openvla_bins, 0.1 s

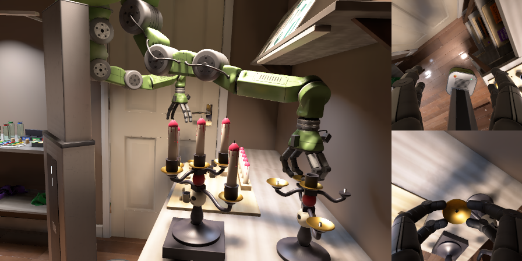R 308 144 786, -4 98 17, 43 17 -89, 33, tips 19 -24 130, 18 25 130, -18 24 130, -18 -25 130. L -98 -69 1583, -4 98 17, 77 14 -62, 126, tips 18 74 147, 18 -74 147, -18 -74 147, -18 74 147. Base. Camera 1217, 4 -98 -17

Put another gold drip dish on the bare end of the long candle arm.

128 130 129 128 128 128 62 128 128 128 128 128 128 128 128 128 128 128 128 128 128 128 128 128 128 255 128 128 128 128 128 128 128 128 128 128 128 128 128 128 128
